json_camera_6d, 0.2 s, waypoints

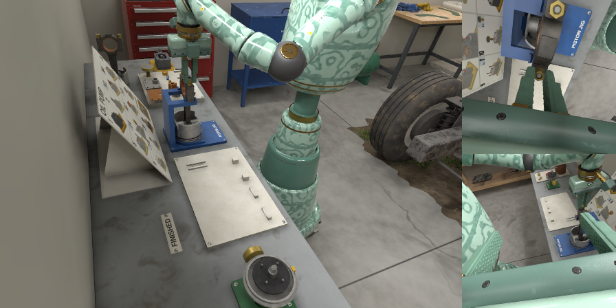R -18 -577 966, 22 88 -42, -95 9 -31, 110. L -121 -222 862, -8 78 63, 93 -17 33, 13. Base. Camera 612, 8 -77 -63
{"right": {"position": [-0.018, -0.577, 0.966], "rotation": [0.238, -0.471, -0.849, -0.946, 0.087, -0.313], "gripper": 0.110}, "left": {"position": [-0.121, -0.222, 0.862], "rotation": [-0.366, -0.607, 0.705, 0.927, -0.171, 0.334], "gripper": 0.013}, "base": [0.000, 0.000, 0.000]}

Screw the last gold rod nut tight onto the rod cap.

{"right": {"position": [-0.017, -0.577, 0.966], "rotation": [0.238, -0.471, -0.849, -0.946, 0.087, -0.314], "gripper": 0.110}, "left": {"position": [-0.120, -0.222, 0.862], "rotation": [-0.199, -0.628, 0.752, 0.976, -0.063, 0.206], "gripper": 0.028}, "base": [0.000, 0.000, 0.000]}
